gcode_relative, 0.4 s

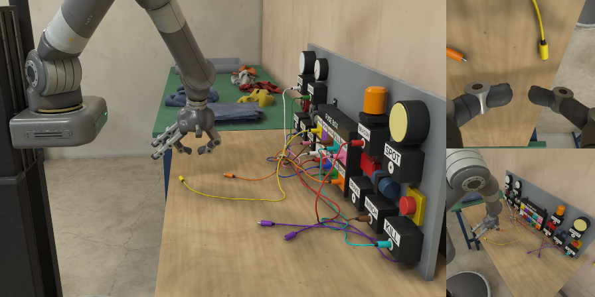R 428 115 99, -6 32 -95, -100 -4 5, 17, tips 0 -21 158, 30 122 159, 0 19 160, -30 125 157. Base. Camera 431 -1255 573, 6 95 -32, 100 -7 -1

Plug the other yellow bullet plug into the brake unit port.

G91 G1 X-33.2 Y-15.0 Z-20.6 A0.1 B-0.1 C12.3 S16.4
